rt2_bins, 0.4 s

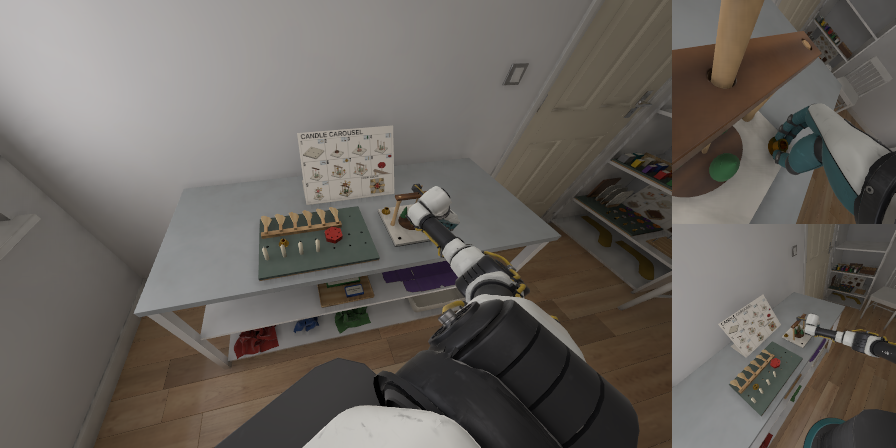R 322 -728 35, 0 1 -100, -16 -99 -1, 13, tips 15 32 124, 24 61 125, 6 61 125, -10 43 56, -22 41 51. Base. Head -36 45. Camera 70 -54 683, 56 -41 -72, -59 -81 1

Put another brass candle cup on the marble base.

0 128 128 136 128 128 128 194 126 117 130 129 136 129 128 135 129 128 128 128 128 128 128 128 128 128 128 128
